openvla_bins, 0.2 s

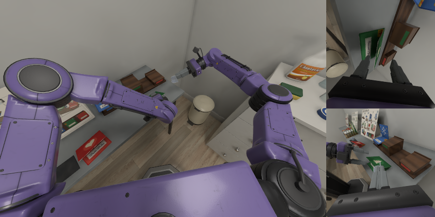R 88 -192 638, -88 42 21, -24 -80 55, 0. L -42 -52 622, -26 -32 91, -43 -80 -41, 57. Base. Camera 575, 0 -56 -83

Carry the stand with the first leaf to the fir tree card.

128 128 128 128 128 128 0 125 125 141 128 128 128 155 128 128 128
